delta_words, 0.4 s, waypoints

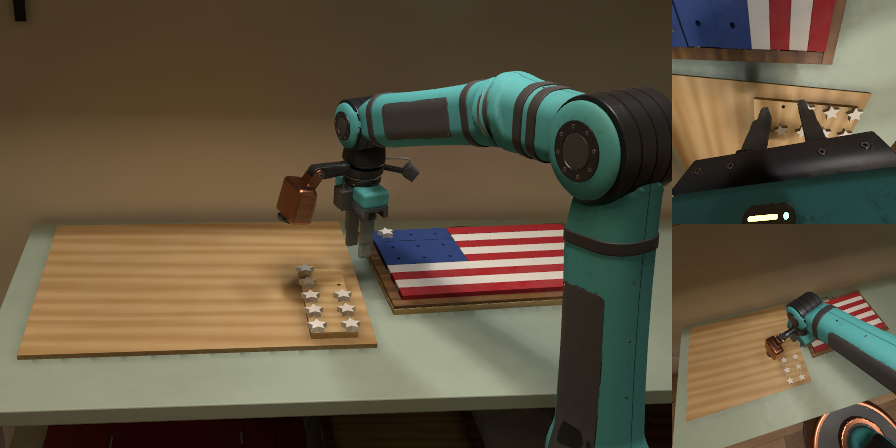R 72 724 1451, 0 100 1, 44 1 -90, 38. Camera 823, 2 43 90, 100 -5 0

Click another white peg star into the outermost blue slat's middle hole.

R left 17 down 41 near 50 tipaway 0
